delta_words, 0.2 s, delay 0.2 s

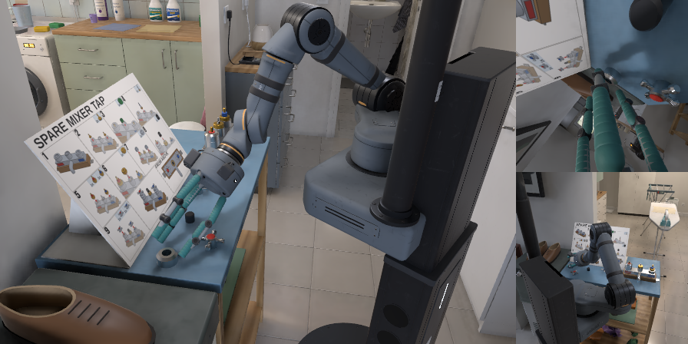R -168 514 624, -53 55 -64, 35 84 42, 62. Base. Camera 563, 1 50 87, 100 -2 0

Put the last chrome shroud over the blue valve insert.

R left 7 down 17 near 8 tipaway 0 B500500500
